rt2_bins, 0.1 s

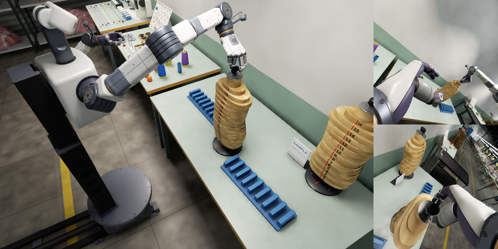R 587 -461 497, 0 0 -100, -20 -98 0, 35, tips 16 21 124, 24 71 125, 6 71 125, -10 43 56, -22 41 51. L 396 252 476, 0 -100 1, -100 0 -8, 44, tips 15 -17 125, 23 -76 126, 6 -77 125, -10 -40 66, -21 -39 59. Base. Camera -110 -998 998, 44 58 -69, 76 -65 -6

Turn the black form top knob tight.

0 128 128 128 128 128 154 162 128 128 128 128 128 128 128 128 128 128 128 128 128 128 128 128 128 128 128 128 128 137 128 128 128 128 128 128 128 128 128 128 128 128 128 128 128 128 128 128
